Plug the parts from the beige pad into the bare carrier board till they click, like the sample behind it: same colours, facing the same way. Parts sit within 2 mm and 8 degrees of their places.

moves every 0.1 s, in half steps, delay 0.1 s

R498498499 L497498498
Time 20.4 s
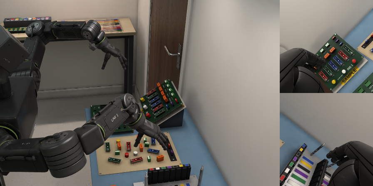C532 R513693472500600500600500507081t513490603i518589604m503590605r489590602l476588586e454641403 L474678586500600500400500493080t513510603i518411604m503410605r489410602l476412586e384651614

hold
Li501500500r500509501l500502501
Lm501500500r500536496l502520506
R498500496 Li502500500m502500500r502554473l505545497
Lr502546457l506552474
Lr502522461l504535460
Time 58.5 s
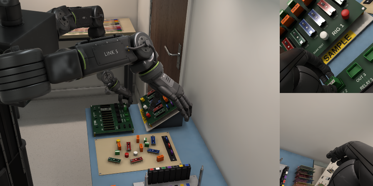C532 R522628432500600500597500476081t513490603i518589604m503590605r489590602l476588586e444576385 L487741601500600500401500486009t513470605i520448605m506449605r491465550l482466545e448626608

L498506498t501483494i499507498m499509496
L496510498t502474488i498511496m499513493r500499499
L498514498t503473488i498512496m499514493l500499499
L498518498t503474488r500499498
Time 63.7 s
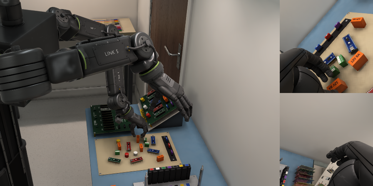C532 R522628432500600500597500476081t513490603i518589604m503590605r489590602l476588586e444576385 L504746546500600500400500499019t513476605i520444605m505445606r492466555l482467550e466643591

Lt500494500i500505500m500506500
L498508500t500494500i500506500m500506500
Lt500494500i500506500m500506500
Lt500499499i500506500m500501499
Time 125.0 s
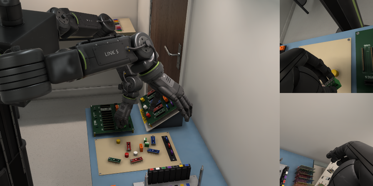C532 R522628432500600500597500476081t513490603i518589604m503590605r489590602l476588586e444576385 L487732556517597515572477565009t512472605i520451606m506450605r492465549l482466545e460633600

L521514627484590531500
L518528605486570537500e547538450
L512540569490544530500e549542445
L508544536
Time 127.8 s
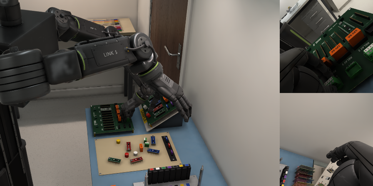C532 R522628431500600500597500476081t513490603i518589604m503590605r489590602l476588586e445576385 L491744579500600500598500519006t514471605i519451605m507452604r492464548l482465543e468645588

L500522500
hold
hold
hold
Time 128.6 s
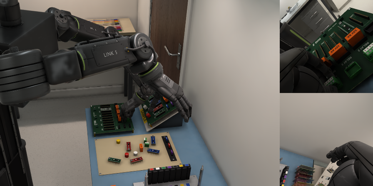C532 R522628432500600500597500476081t513490603i518589604m503590605r489590602l476588586e445576385 L491744579500600500598500519007t513471605i520451606m505451604r492464547l482465543e468644588

L500496500t500491497i499505498m500503499
L498492500t500493498i499504498r500500501
L498492500t500494499i499504499l501501501
Lm500503499r500501502l501501502
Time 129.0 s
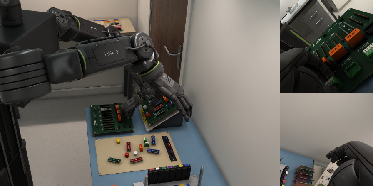C532 R522628432500600500597500476081t513490603i518589604m503590605r489590602l476588586e444576385 L491743579500600500598500519009t513471605i520450605m505450605r492464548l482465543e468644589

Lt500495499i500504499r500501502
L498494498i500504499r500501502l500501502
Lr500500502
hold
L500484496t500498499i500502499m500502499
L502466492t499500500i499500500m500501500r500500499l500499499e507472510
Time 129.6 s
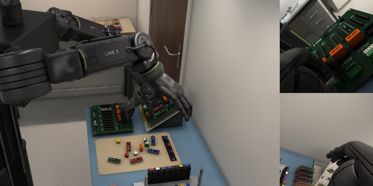C532 R522628432500600500597500476081t513490603i518589604m503590605r489590602l476588586e444576385 L491743579500600500598500519009t513472605i520449606m506450605r492465551l482467546e468643589

L507454484500482500500t500501500i500499500m500499500e509464515
L516456473500452500500t500502500i500498500m500498500e501470516
L522468459500422500500t500506500i500494500m500493500r500500501l500500501
L529478449500400500500t500511500i500490500m500489500l500500502
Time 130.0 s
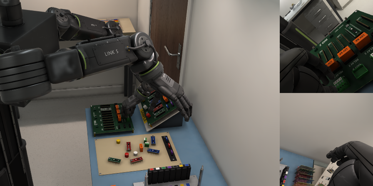C532 R522628432500600500597500476081t513490603i518589604m503590605r489590602l476588586e444576385 L493737576500600500595500532012t513473605i520448606m506448605r492465550l482466545e468638592

L533486442498386500500t500509500m500492500l501501504
L535492440498380500500i500495500r500500502
L536494436498376500500
L537496438498376500500l500500501
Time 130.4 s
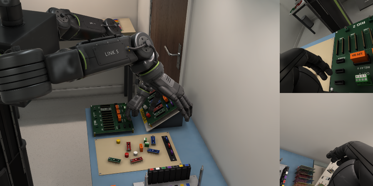C532 R522628432500600500597500476081t513490603i518589604m503590605r489590602l476588586e444576385 L499735567500600501559499581030t513482605i520439606m506440605r492465552l482467548e465637595

L538498436498376500500m499500500r499500502l500500501
L538500436498376500500
L535504438498376500500
L533506440500374498500r500500501
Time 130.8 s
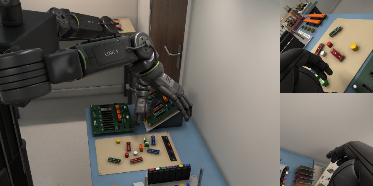C532 R522628432500600500597500476081t513490603i518589604m503590605r489590602l476588586e444576385 L505735557500600501494499600030t513482605i520439606m505439606r491465554l482467550e461636598

L531510442498374498500
L529510446496376498500e560472469
L524512455496376496500r500501501e569480456
L518518471500376498500
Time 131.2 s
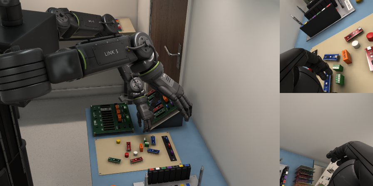C532 R522628432500600500597500476081t513490603i518589604m503590605r489590602l476588586e444576385 L511737547499600499432501574030t513482605i520439606m505439606r491465554l482467550e467632595

L509522486504382500500
L502524494506396500500
L496520498504422500500
L494512500504452500500
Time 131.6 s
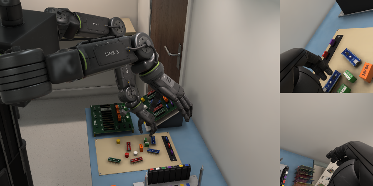C532 R522628432500600500597500476081t513490603i518589604m503590605r489590602l476588586e444576385 L513740545500600499402500519030t513482605i520439606m505439606r491466555l482467550e472636589

L494506498e511508485
hold
hold
hold
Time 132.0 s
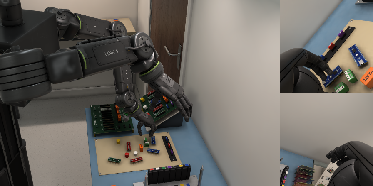C532 R522628432500600500597500476081t513490603i518589604m503590605r489590602l476588586e444576385 L513741545500600500400500504030t513482605i520439606m505439606r491466555l482467550e473637587

hold
L498514500500502500500t500496500i500505500m500503500
L498528500t500493500i500507500m500505500
L498538500i500507500m500506500
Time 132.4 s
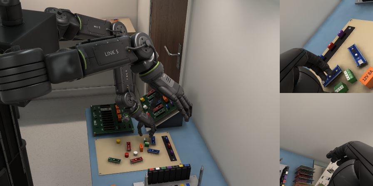C532 R522628432500600500597500476081t513490603i518589604m503590605r489590602l476588586e444576385 L513743545500600500400500505025t513480605i520443606m505442606r491466555l482467550e474638586

L498536500500502500500t500494500i500507500m500506500
L498526500t500494500i500507500m500506500
L498516500t500495500i500507500m500506500
Lt500494499i500508499m500506499
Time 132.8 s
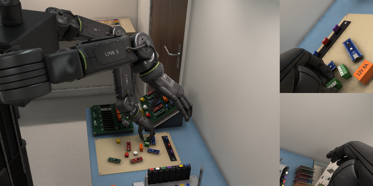C532 R522628432500600500597500476081t513490603i518589604m503590605r489590602l476588586e444576385 L513748545500600500400500506011t513473605i520450606m505449606r491466555l482467550e474642584

Lt500499499i500503499m500506499
Lt500495498i499504498m500502499
Lt501491497i498505498r500500498l500500498
hold
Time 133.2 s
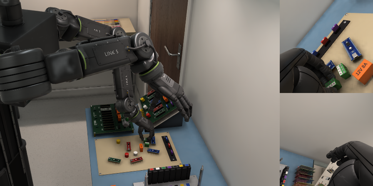C532 R522628432500600500597500476081t513490603i518589604m503590605r489590602l476588586e444576385 L513749545500600500400500506009t512473605i520452606m505451605r491466555l482467549e474642584

Lt501492498m500502499r500500497
L498488500l500500498
L498468500
L493442510500498498500r500500498l500500498e496458530
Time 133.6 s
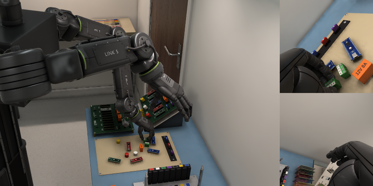C532 R522628432500600500597500476081t513490603i518589604m503590605r489590602l476588586e444576385 L513747545500600500400500506009t512473604i520452606m505450605r492466552l482467547e473641585

L484418527500496498500
L469414556500490500500
L451428589500484500500
L438452613500480500500r500499499l501499499
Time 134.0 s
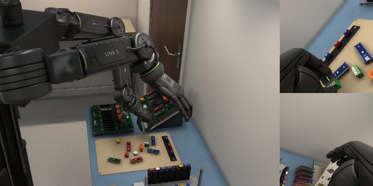C532 R522628432500600500597500476081t513490603i518589604m503590605r489590602l476588586e444576385 L509735552500600500400500501009t512473604i520452606m505450605r492466551l482467546e468631595

L431474628500480500500
L429488632500480500500
L429496634500478500500
L431506626500480500500
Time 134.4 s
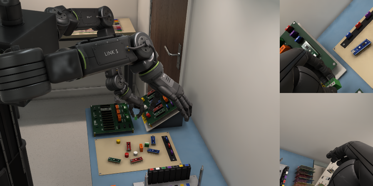C532 R522628432500600500597500476081t513490603i518589604m503590605r489590602l476588586e444576385 L499732573500600500401500490009t512473604i520452606m505450605r492465550l482466545e455624605

L438520615500482500500
L451534589500488500500
L469546556
L482542527
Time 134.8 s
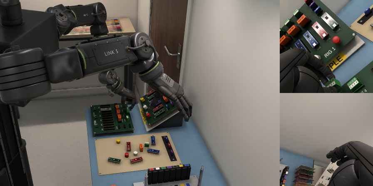C532 R522628432500600500597500476081t513490603i518589604m503590605r489590602l476588586e444576385 L491736589501600500402500482009t512473604i520452606m505450605r492465550l482466545e451624607

L492528508
hold
hold
L498500498
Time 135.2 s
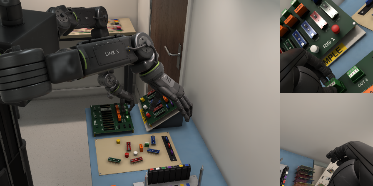C532 R522628432500600500597500476081t513490603i518589604m503590605r489590602l476588586e444576385 L490740590500600500402500482009t512473604i520452606m505450605r492465550l482466545e452626606

hold
L498500500500498500500
L498500500500492500500
L496502502500486500500
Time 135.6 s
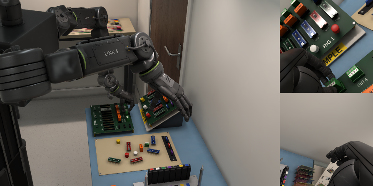C532 R522628432500600500597500476081t513490603i518589604m503590605r489590602l476588586e444576385 L490740590500600500402500480009t512473604i520452606m505450605r492465550l482466545e452626606

L496506500
L496508500500492500500
hold
L498504500
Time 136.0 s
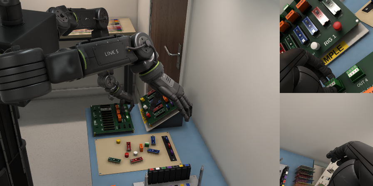C532 R522628432500600500597500476081t513490603i518589604m503590605r489590602l476588586e444576385 L490742590500600500403500475009t512473604i520452606m505450605r492465550l482466545e453628605

hold
hold
hold
L496502498t503486496i499507497m500506497
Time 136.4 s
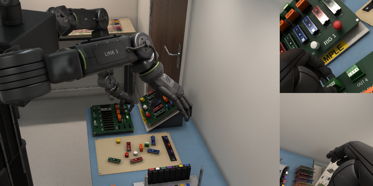C532 R522628432500600500597500476081t513490603i518589604m503590605r489590602l476588586e444576385 L490742590500600500403500475009t512473604i520452606m505450605r492465550l482466545e453628605

L496504498t504477492i498512496m499510495
L496510498t504472488i497514494m499513493r500499499l500500499
L498514498m499512494r500499498
L498518498i496515494
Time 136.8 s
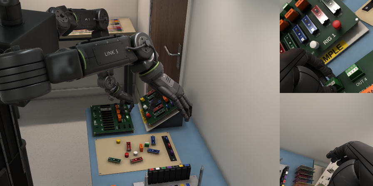C532 R522628432500600500597500476081t513490603i518589604m503590605r489590602l476588586e444576385 L489742590500600500403500475007t512471604i521452606m504451605r492465549l482466544e453628605

L498522500r500499498l500499499
L498524500
L498524500
L498524500
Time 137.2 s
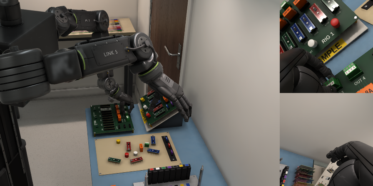C532 R521628431500600500597500476081t513490603i518589604m503590605r489590602l476588586e445576385 L489744590501600500403501475006t512471604i520453606m504452604r492464547l482465543e454630604

hold
L498522500500500502500
hold
hold
